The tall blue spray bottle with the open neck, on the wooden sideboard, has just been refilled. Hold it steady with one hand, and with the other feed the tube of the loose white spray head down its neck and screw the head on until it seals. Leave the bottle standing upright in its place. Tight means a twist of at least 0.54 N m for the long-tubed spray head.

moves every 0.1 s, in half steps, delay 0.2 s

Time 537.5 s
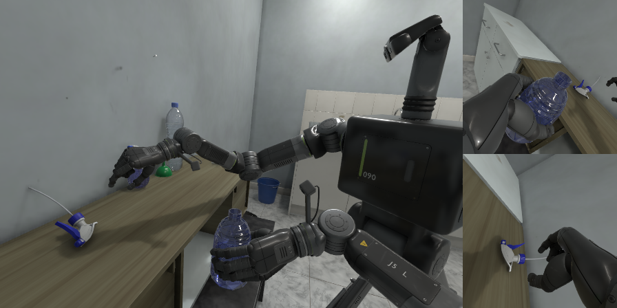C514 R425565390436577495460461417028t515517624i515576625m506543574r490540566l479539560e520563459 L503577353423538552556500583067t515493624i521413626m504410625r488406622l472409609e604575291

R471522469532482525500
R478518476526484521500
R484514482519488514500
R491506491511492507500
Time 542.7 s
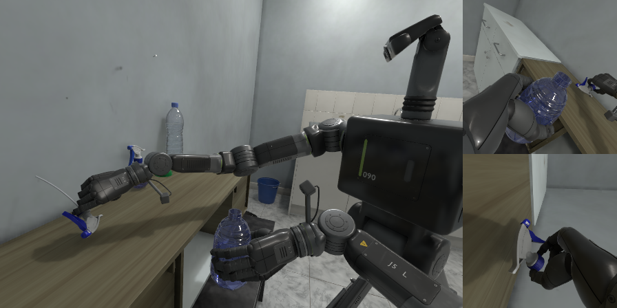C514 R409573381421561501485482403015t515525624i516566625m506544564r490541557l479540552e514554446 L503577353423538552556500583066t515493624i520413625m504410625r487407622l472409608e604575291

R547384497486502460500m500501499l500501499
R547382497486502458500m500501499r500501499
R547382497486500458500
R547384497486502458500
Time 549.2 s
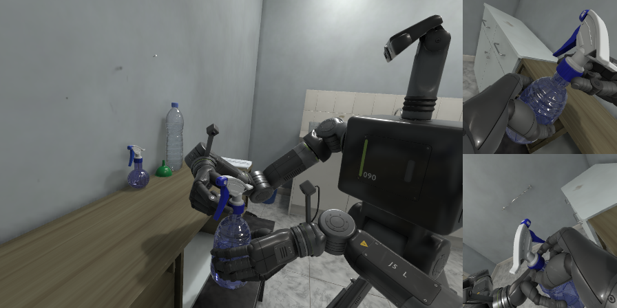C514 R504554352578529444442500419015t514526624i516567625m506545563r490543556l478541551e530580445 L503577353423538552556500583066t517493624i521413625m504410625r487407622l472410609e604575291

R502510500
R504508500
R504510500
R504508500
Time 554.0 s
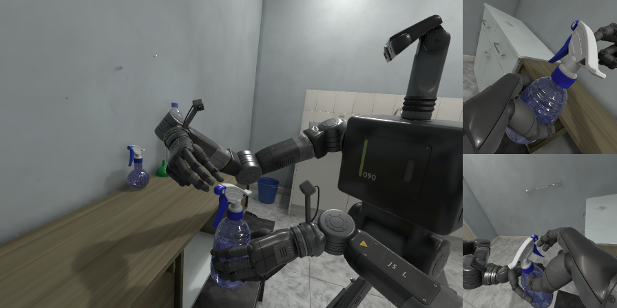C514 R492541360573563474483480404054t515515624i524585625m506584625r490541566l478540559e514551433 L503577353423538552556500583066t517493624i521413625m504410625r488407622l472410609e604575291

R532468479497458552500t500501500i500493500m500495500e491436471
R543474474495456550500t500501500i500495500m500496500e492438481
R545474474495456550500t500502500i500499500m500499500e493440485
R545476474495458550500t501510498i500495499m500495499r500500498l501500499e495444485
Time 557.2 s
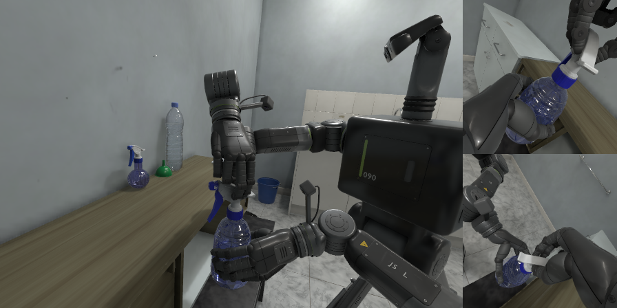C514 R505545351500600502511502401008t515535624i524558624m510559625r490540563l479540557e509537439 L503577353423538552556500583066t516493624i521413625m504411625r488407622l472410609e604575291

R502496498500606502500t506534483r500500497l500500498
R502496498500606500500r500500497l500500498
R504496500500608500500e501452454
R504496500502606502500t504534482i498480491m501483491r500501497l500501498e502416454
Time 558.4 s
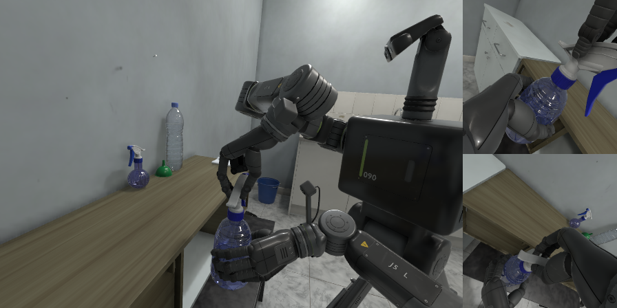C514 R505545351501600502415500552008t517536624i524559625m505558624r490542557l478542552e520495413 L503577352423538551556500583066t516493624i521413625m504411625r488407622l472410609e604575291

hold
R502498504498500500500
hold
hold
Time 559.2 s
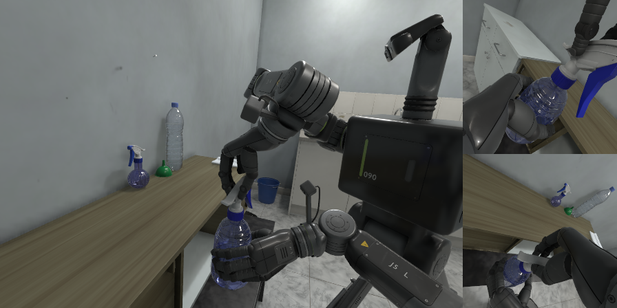C514 R505545351501600502427499568009t516535624i524559625m506559625r490542556l478542551e523492411 L503577352423538552556500583066t516493624i521413625m504411625r488407622l473410609e604575291

R502488500t500500499i500502499m500502499e510482499
R502482502t500499499i500503500m500503500e512478499
R502464502500496500500t500493499i500509500m500508500r500500503l500499503e520464504
R502452502500486500500t499492500r500499504e525452510
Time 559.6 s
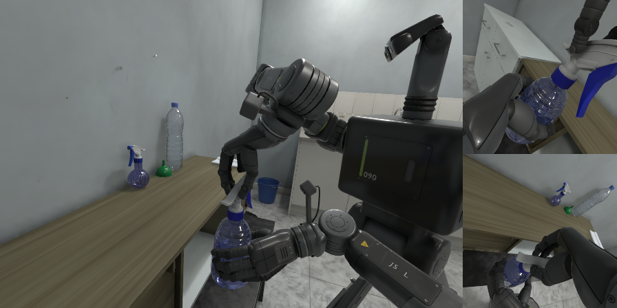C514 R505543351500600501428499569015t516531624i525561625m506561625r490542556l478542551e525488411 L503578352423538552556500583066t516493624i521413625m504411625r488407622l473410609e604575291

R502450502498454500500i499506500r500498507l501498506e517448536
R502460502498418498500t499497500m500502500l501500504e497462568
R502478504500396498500t500500501m500501500r500500504l500500503e479484588
R500490504500388500500r500500502l500500502e464512597
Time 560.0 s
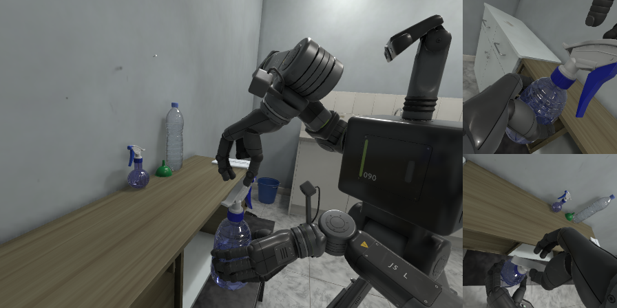C514 R505535351500600500415500552031t515523624i524569625m506569625r490541561l478540555e527479418 L503577352423538552556500583066t516493624i521413625m504411625r488407622l472410609e604575291

R500498502498388500500r500500502
R502500502498388498500t500501500r500500502
R502498502498388498500r500500502l501500501
R504498502498388500500e470556579
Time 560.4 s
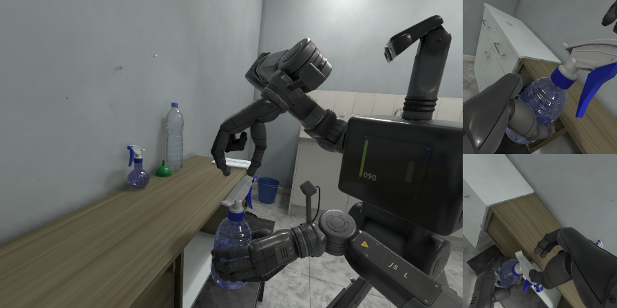C514 R505533351501600501402501478031t515524625i524570625m506569625r490540565l478540558e520484438 L503578353423538552556500583066t516493624i521413625m504411625r488407622l472410609e604576291

R502498500498390500500 Lt502456490m500515498r499506500
R502498500498392500500l500499501
R500498500498394498500
R500500500498396498500e475576493
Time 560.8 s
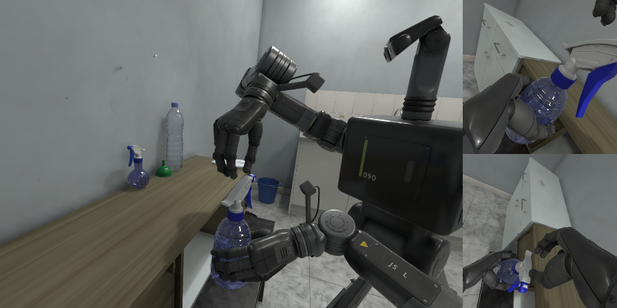C514 R505533351500600501446501416030t515524625i524570625m506569625r490540566l479540559e515495450 L503577353423538552556500583066t516493624i521413625m504411625r487407622l472410609e604576291

R502500500498396498500
R504500500500390498500
R504504498500386500500
R504512498498388500500
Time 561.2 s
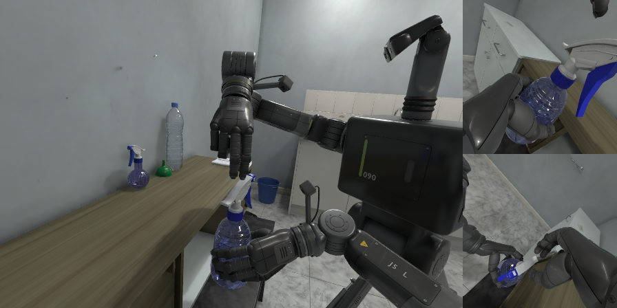C514 R505533351500600501516501401030t515524624i524570625m506569625r490540566l479539560e510508445 L503577353423538552556500583066t516493624i520413625m503411625r487408622l472410609e604575291

R504528498498418500500
R504544500500462500500e499522470
R502546502502490500500e498518498
R502538504
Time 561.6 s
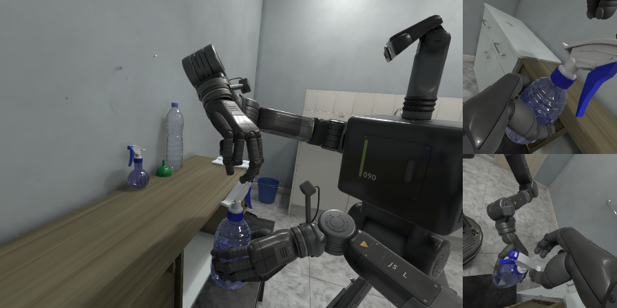C514 R505537351501600500572499431030t515524624i524570625m506569625r490540566l479539560e510515433 L503578352423538552556500583066t516493624i520413625m503411625r487408622l472410609e604575291

R502520502
R504508500
hold
hold
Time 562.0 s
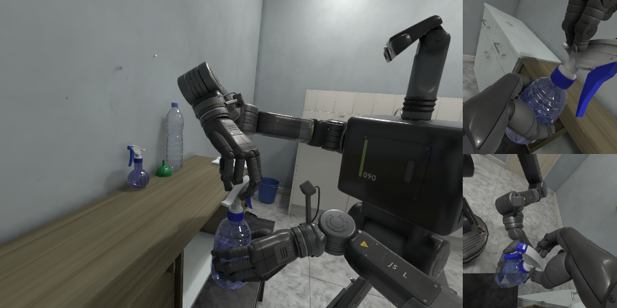C514 R505544351501600500574500432030t515524624i524570625m506569625r490540566l479539560e509517434 L503578353423538552556500583066t516493624i520413625m503411625r487408622l472410609e604576291

hold
hold
hold
R500498502
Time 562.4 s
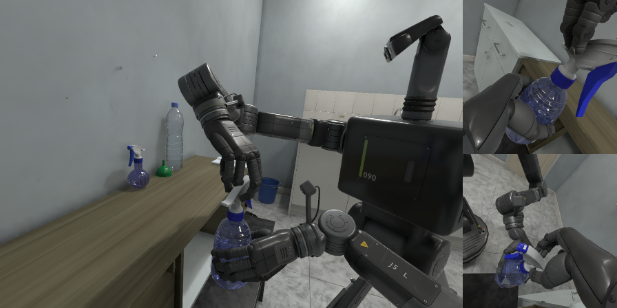C514 R505544351501600501574500432030t515524624i524570625m506569625r490540566l479539560e509517434 L503577353423538552556500583066t516493624i520413625m503411625r487408622l472410609e604576291

hold
hold
hold
Rt500504500i500498500m500496500
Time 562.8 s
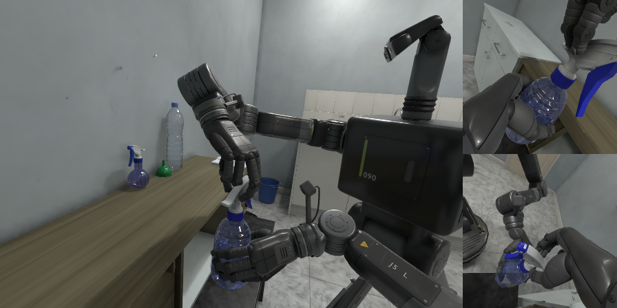C514 R505544351501600501573500432030t515524624i524570625m506569625r490540566l479539560e509517434 L503578353423538552556500583066t516493624i520413625m503411625r487408622l472410609e604576291

R502498500500502500500t500505500i500497500m500495500
Rt500505500i500497500
Rt500505500i500497500m500495500
R504498502500502502500t499504500i500497501m500499500
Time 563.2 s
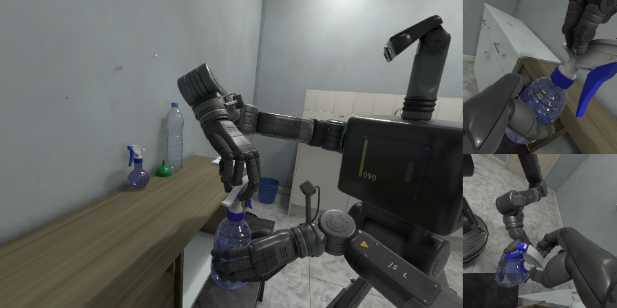C514 R505544351501600501573500432024t515528625i524567625m506566625r490540566l479539560e509517434 L503578353423538552556500583066t516493624i520413625m503411625r487408622l472410609e604576291

R504496502500504502500t499504500i500497501m500501500 Lt501456490r501506500
R502496500500512500500t500504500i500496500
R502498500500524500500t500505500i500494500
R502500500500554500500t500505500i500494500
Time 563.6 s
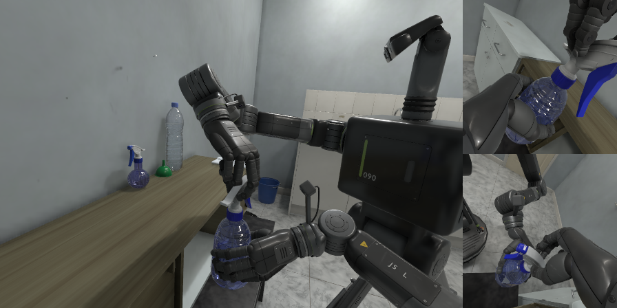C514 R505544351500600501571500430017t515533625i524564626m507566626r490540566l479539560e509517435 L503578353423538552556500583066t516493624i520413625m503411625r487408622l472410609e604576291

R502498502500586500500t500505500i500494500m500499500e499486570
R502498502500602502500t501507498i500496499m500495499
R504498502500606502500t504522491i498491496m499488495r500500497l500501498
R504498500500604500500t506534482i497485492m498481491l501500497e510448539
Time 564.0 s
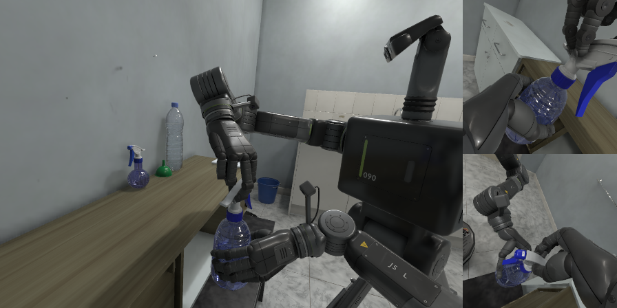C514 R505544351501600501535501406013t514535625i524559626m507567626r490540566l479539560e509514447 L503578353423538552556500583066t516493624i520413625m503411625r487408621l472410609e604575291

R502498498500604500500t507537479i496482491m498480490r500500497
R502498498500602500500t506536480i496481491m499480491r500500497l501501497
R502496498500602502500t506535481i497480492r500500497l501501497
R502496500500604502500t505534481i498479491m500482492r500500497
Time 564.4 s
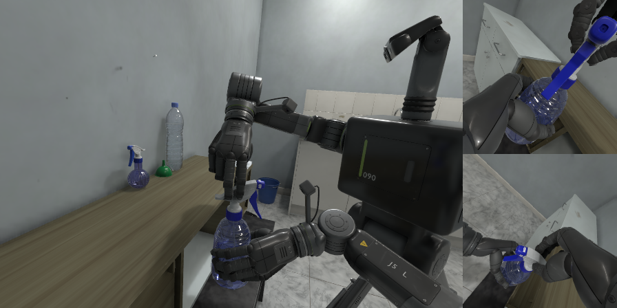C514 R505545351501600501464501407008t515539624i523560625m505565625r490540563l479539557e512504451 L503577353423538552556500583066t516493624i520413625m503411625r487408621l472410609e604575291

R502496500500606502500r500500497l500500498
R502498500500606500500e518454419
R502498498502606500500r500501497l500500498 Lm501515498l499502501
R502496500502606502500
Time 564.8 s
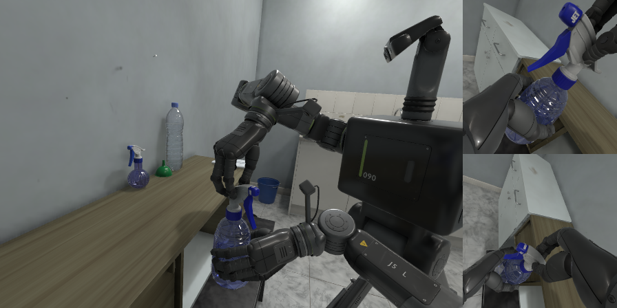C514 R505545351501600500411501454008t516539624i521560625m505564625r490540560l479540554e514495439 L503577353423538552556500583066t516493624i521413625m503411625r487408621l473410609e604575291

R504498500502608502500e530478402
R502498502502606500500t503535481i500478491r499501498l500501499e539470407
R502496502502604500500e549464410
R502494502500574502500
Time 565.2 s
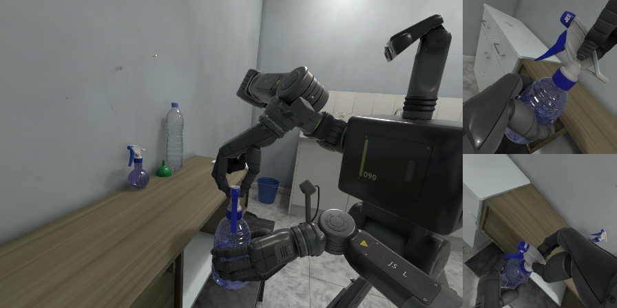C514 R505545351501600500403501525008t516538624i521560625m505563625r490541557l479540552e520490421 L503578353423539551556500583066t515493624i521413625m504411625r487407621l472409609e604575291

R504496500500532502500i492484493r500502499l500501499
hold
R502498504500500500500
Rt508537480
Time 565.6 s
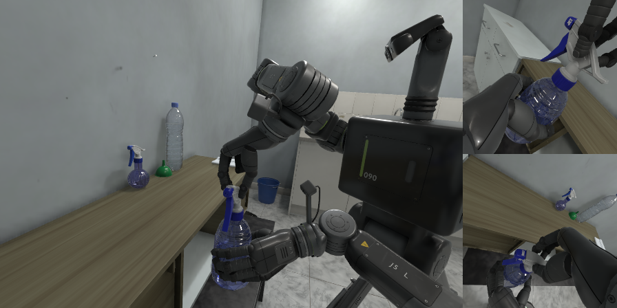C514 R505545351500600500422500563008t513537624i526556625m506564625r490543556l478541551e524487413 L503577352423538551556501583066t515493624i521414625m504411625r487407621l472409609e604575291

Lt504456490l498503501
Rt505524490i498490496m500489495
R502498502502500500500t501504499i500498500m500498500e506492497
Rt500499500i500501500m500501500e511486495 Lt505456490
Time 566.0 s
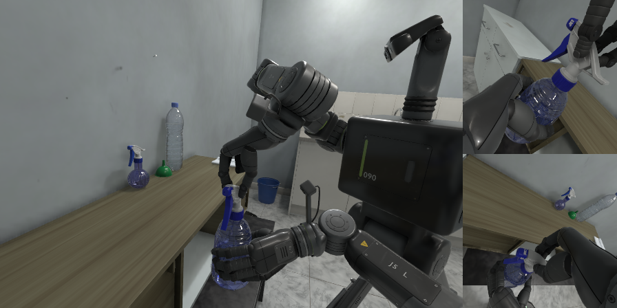C514 R505545351500600500422500563008t512537624i523557625m505564625r490543556l478542551e524487413 L503577353423538551556501583066t514493624i521414625m504411625r487407621l472409609e604575291

R504496502500502498500t499499500i500501500m500501500
R504494502500502498500t499499499i500502499m500502499e508488497
R502490502t499499500i500502500m500502500e508488499
R502478502500498500500t500491499i500508500m500508500r500498502l500499502
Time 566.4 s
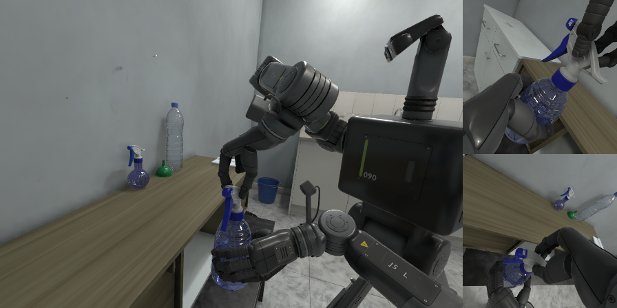C514 R505545351501600501423500564013t512534624i524559625m505566625r490543556l478542551e526485412 L503577353423538551556501583066t515493624i521414625m504411625r487407621l471409609e604575291

R502460502500494500500t502488499i500509500m500508500r500499504l500499503
R500448502500478500500t503490500i500508500m501505500r500498507l501498506
R502454502498442500500t503496500m501500500l501499503 Ll501502501
R502466502498408500500m501497500r500499503e484480579
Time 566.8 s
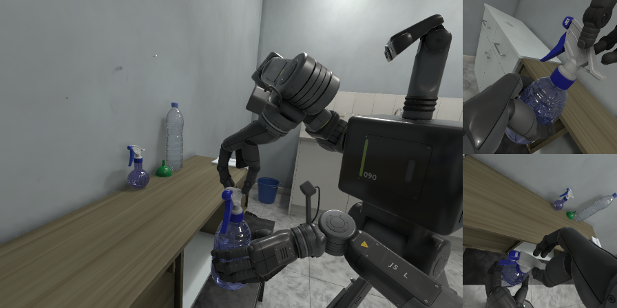C514 R505539351501600502421500562030t513525624i524567625m505574625r490542558l478541553e528481413 L503578352423538551556500583066t517493624i521413625m504411625r487408621l471410609e604575291

R502482502498392498500t501502500m500496500r500500502l500500502
R502492502498388498500r500500502
R502498502498388498500m500498500 Ll501500500
R502498502498388500500r500500502l500500502
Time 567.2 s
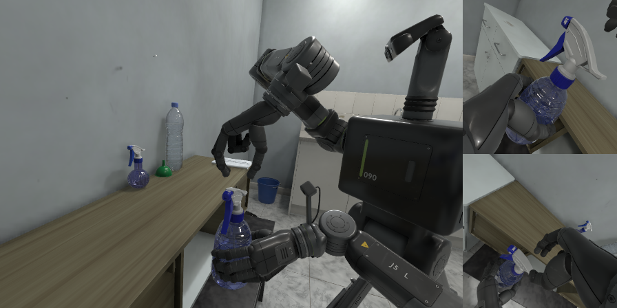C514 R505534351501600502400501504032t515524624i524569625m506571625r490541563l478540556e523480431 L503578353423538552556500583066t518493624i521413625m504411625r487408621l471411609e604575291

R502498502498390498500
R502498500498390498500
R502500500498394498500r500499501e475562548
R502500500498396498500l501499501
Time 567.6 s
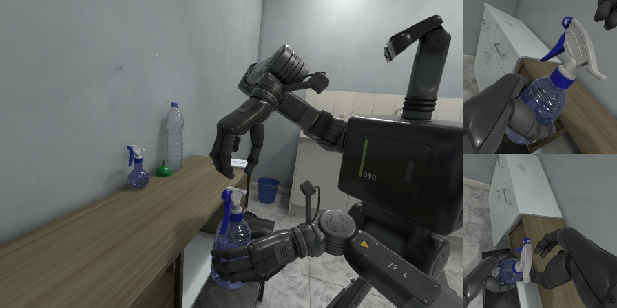C514 R505534351501600502426502432030t515524624i524569625m506570625r490541565l478540559e516491447 L503578353423538552556500583066t518493624i521413625m504411625r487408621l472410609e604575291

R502498498498398498500e474578499 Lt500456490l501501500
R502498498498398498500
R500500500498394498500
R502498500498392498500 Ll501503501
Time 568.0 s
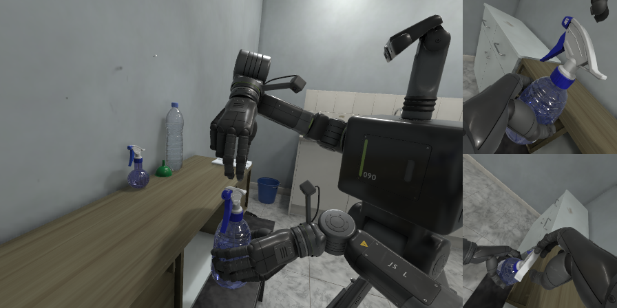C514 R505534351500600502490502400030t515524624i524569625m506570625r490540566l479539560e511505449 L503578353423538552556500583066t517493624i521413625m504411625r487408621l472410609e604576291

R504506500498388498500
R504516498500392498500
R504532500500426500500 Ll500502500
R504546500
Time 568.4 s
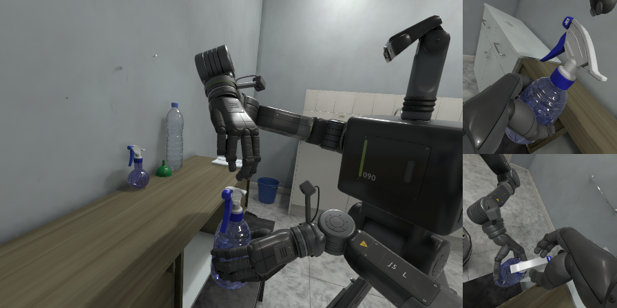C514 R505534351501600501561500421030t515524624i524569625m506570625r490540566l479539560e510513434 L503577353423538552556500583066t516493624i521413625m504411625r487408621l472410609e604576291

R502546504500494500500
R502536504 Ll501503501
R502518502
hold
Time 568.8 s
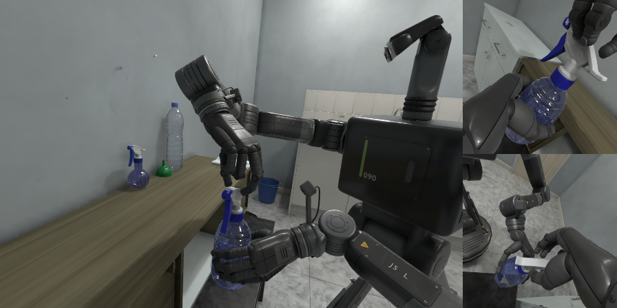C514 R505543351501600501578500437030t515524624i524569625m506570625r490540566l479539560e510518431 L503577353423538552556500583066t516493624i521413625m504411625r487408621l472411609e604576291

hold
hold
hold
Rt500504500i500496500m500495500
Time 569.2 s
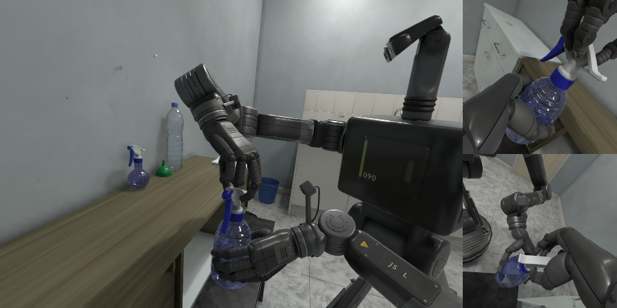C514 R505545351501600501578500437030t515524624i524569625m506570625r490540566l479539560e510519431 L503577353423538552556500583066t516493624i521413625m504411625r487408621l472411609e604576291

hold
Ri500496500m500495500
R502498500500502502500t500503500i500496500m500495500
Rt500503500i500496500m500495500
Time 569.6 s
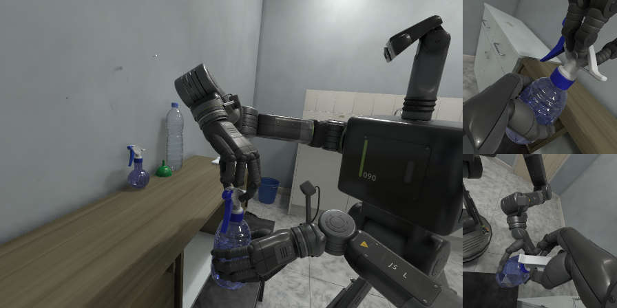C514 R505545351501600501578500437023t515527624i524566625m506565625r490540566l479539560e510519431 L503578353423538552556500583066t516493624i521413625m504411625r487408621l472411609e604576291

R502498500500504500500i500496500m500499500
R502498500500512500500t500503500i500496500m500501499e499494510
R502498500500524500500t500503500i500496500
R502498502502556502500t500503500i500496500m500501500
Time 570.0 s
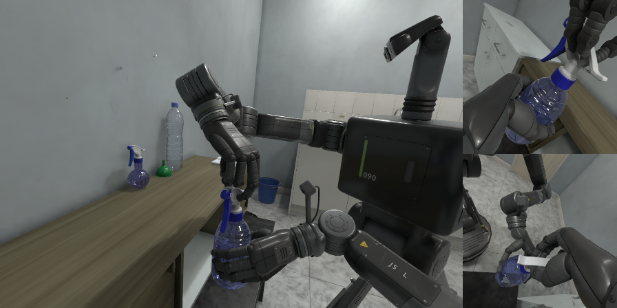C514 R505545351501600501576500435017t515530624i524562625m506563626r490540566l479539560e509519432 L503578353423538552556500583066t516493624i521413625m504411625r487408621l473411609e604575291

R502500502502586502500t500498500 Ll499502501
R502498502500602502500t502513496i499495498m499493498r500500498l500500499e500478578
R504498502498604502500t504527489i497488495m499485494r500500497l500500497
R504498500500604502500t506538482i497484493m499481491l501500497 Ll500502500
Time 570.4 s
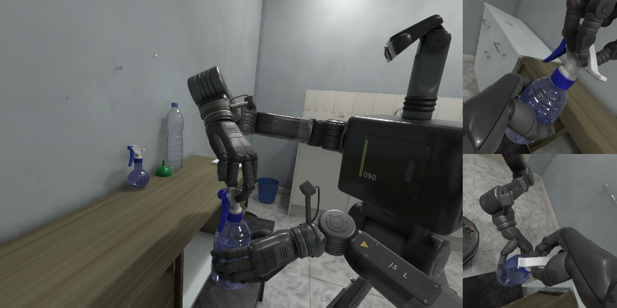C514 R505545351500600502541502409017t514530624i524559626m507566626r490540566l479539560e509516445 L503578353423538552556500583066t516493624i521413625m503411625r487408621l472410609e604575291

R504496500500602502500t505535483i497483492r500500497
R502496498500602502500i497481492m499482492r500500497l501501497e512444503
R502496500500602502500t505532484
R504496500500604500500r500500497
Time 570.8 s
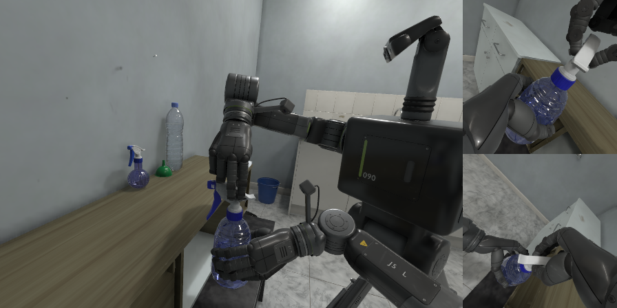C514 R505545351500600502471502404009t514536623i524558625m507562624r490540563l479539557e511507451 L503577353423538552556500583066t517493624i521414625m504411625r487408621l472410609e604575291

R504498500500606500500t506532484r500500497l500500498
R502496498502606502500e516452423
R502496500504608502500t512533483i496486493m496480490r500501497l500500498
R502496500502608500500
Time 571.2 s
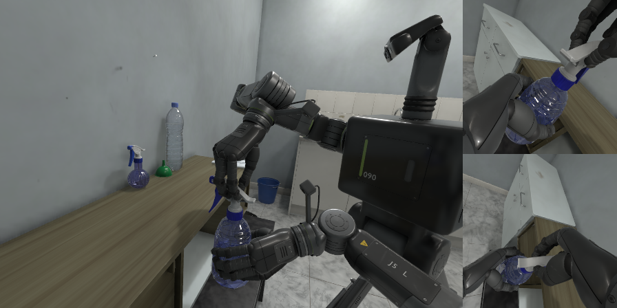C514 R505545351501600500415501447009t508536623i525555624m509564625r490540559l479540554e513498441 L503577353424538552556501583066t516493624i521414625m504411625r487408621l472410609e604575291

R504496502502608500500t520533484i496489495l500501499e527474404
R502496504504586500500t526533484i498494497m498478490r499501499l500501499e532468423
R502498502500480500500t529534483e494506516 L502496500500500500500t504454490i499521497m500513498l498501501
Rt532535482i500498499m498477489r499501499l500501499
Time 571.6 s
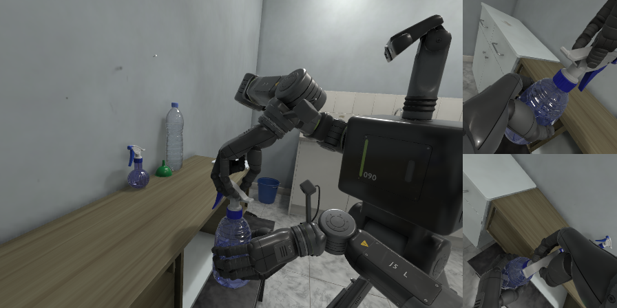C514 R505545351500600500401500515006t497536620i522548621m506567626r491541557l479540552e518492424 L503577354425538553558501582066t514494624i521415626m504412626r488408621l473410609e604575291

Rt530535482i499496498m498474487r500502499
Rt527534482i497492496
R502498498 Lt504455490i500522497l499503501
R504498496500506498500t523534482i497487494m493475486
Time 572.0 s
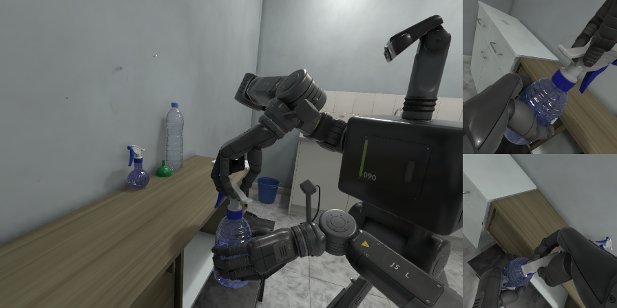C514 R505545351500600499400500498008t505536622i524553623m510565625r490542556l478541551e516494430 L503577354425539554559500581065t515493624i520415625m503412626r487408621l472409609e604574290

R504496498500520500500
R502498502500534500500
R502498502502542500500i498489495m496476488e516484461 L502498500498494502500
R502498502502540498500e520476464
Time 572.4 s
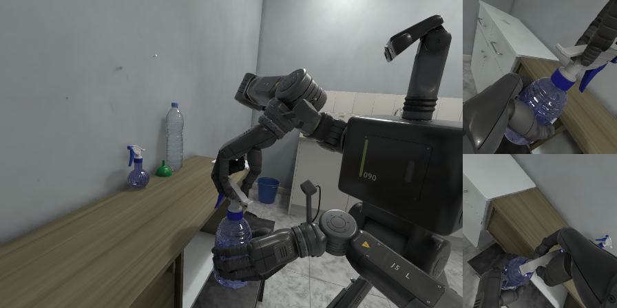C514 R505545351500600499400500505009t503536622i523553623m508566625r490543556l478541551e516494427 L504577354425538555559500581065t516494624i521415625m503412626r487408621l471410609e605575290

R502496502502528500500t528535481i498493496
Rt528535482m495475487
Rt518535484i497488495m494477490
hold
